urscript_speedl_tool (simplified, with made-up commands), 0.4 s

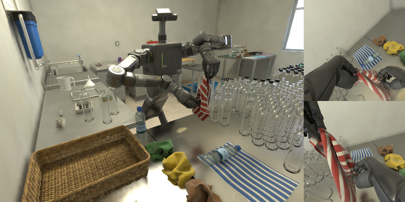R 250 383 891, 77 62 15, 19 0 -98, 0, tips 16 48 121, 22 60 125, 4 57 124, -13 54 122, -27 56 110. L 303 231 886, 0 100 0, -37 0 93, 0, tips 14 -41 122, 20 -52 126, 3 -50 126, -13 -47 122, -28 -49 109. Base. Camera 604, -2 38 93, 100 4 0

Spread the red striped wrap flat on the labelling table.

right: speedl(in_tool([-0.025, 0.014, -0.046, 0.03, -0.11, -0.03]), a=5)
right: rq_move(255)
right: set_thumb([0.000, 0.000, 0.000])
right: set_index([0.000, 0.000, 0.000])
right: set_middle([0.000, 0.000, 0.000])
right: set_ring([0.000, 0.000, 0.000])
right: set_little([0.000, 0.000, 0.000])
left: speedl(in_tool([-0.005, 0.008, 0.007, 0.00, 0.00, 0.00]), a=5)
left: rq_move(255)
left: set_thumb([0.000, 0.000, 0.000])
left: set_index([0.000, 0.000, 0.000])
left: set_middle([0.000, 0.000, 0.000])
left: set_ring([0.000, 0.000, 0.000])
left: set_little([0.000, 0.000, 0.000])
set_base([0.000, 0.000, 0.000])
